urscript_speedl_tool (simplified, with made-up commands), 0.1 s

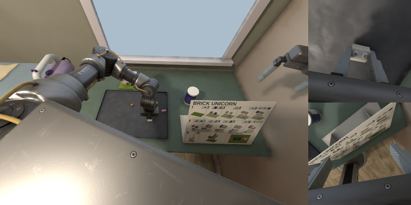R 456 308 274, 0 100 0, 92 0 -39, 110. L -28 699 309, 0 100 0, 100 0 -2, 30. Head 23 58. Camera 736, 0 85 52, 100 0 0

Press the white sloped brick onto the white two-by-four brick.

right: speedl(in_tool([0.000, 0.000, 0.000, 0.00, 0.00, 0.00]), a=5)
right: rq_move(0)
left: speedl(in_tool([0.142, -0.053, -0.154, -0.01, 0.01, -0.75]), a=5)
left: rq_move(197)
set_head([0.00, 0.00])
